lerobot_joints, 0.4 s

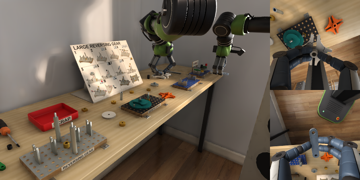R joints -21 -23 113 -40 -85 -96, 331 -200 953, 0 0 -100, -48 88 0, 13, tips 0 -16 129, 12 15 130, -12 15 130. L joints -15 -3 96 39 -83 102, 427 60 952, 0 0 -100, -2 -100 0, 12, tips 0 14 129, 12 -15 130, -12 -14 130. Torso joints 835. Base. Camera -274 508 1177, 86 -38 -35, -40 -92 2
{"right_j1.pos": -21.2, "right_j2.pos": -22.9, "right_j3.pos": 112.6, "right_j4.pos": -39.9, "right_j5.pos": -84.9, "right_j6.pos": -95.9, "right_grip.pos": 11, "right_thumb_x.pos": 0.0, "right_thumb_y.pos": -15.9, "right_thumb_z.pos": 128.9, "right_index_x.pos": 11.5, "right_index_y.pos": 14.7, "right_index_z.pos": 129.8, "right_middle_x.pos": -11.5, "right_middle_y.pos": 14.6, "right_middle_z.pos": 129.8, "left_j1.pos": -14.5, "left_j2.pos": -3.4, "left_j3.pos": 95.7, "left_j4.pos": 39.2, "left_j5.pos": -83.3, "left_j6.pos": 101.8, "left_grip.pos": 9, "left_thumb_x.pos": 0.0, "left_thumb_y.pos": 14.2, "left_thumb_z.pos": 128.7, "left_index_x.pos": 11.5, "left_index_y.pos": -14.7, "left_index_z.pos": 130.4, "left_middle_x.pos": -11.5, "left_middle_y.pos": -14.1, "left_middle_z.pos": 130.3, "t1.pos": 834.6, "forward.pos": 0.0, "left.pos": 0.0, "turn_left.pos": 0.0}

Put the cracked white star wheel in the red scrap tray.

{"right_j1.pos": -21.2, "right_j2.pos": -22.8, "right_j3.pos": 112.5, "right_j4.pos": -39.9, "right_j5.pos": -85.0, "right_j6.pos": -95.9, "right_grip.pos": 0, "right_thumb_x.pos": 0.0, "right_thumb_y.pos": -10.1, "right_thumb_z.pos": 126.0, "right_index_x.pos": 11.5, "right_index_y.pos": 11.1, "right_index_z.pos": 128.2, "right_middle_x.pos": -11.5, "right_middle_y.pos": 10.0, "right_middle_z.pos": 127.8, "left_j1.pos": 7.3, "left_j2.pos": -3.5, "left_j3.pos": 95.7, "left_j4.pos": 39.9, "left_j5.pos": -97.2, "left_j6.pos": 85.1, "left_grip.pos": 0, "left_thumb_x.pos": 0.0, "left_thumb_y.pos": 11.2, "left_thumb_z.pos": 127.7, "left_index_x.pos": 11.5, "left_index_y.pos": -9.7, "left_index_z.pos": 127.4, "left_middle_x.pos": -11.5, "left_middle_y.pos": -9.3, "left_middle_z.pos": 127.5, "t1.pos": 834.6, "forward.pos": -0.1, "left.pos": 0.1, "turn_left.pos": 0.0}
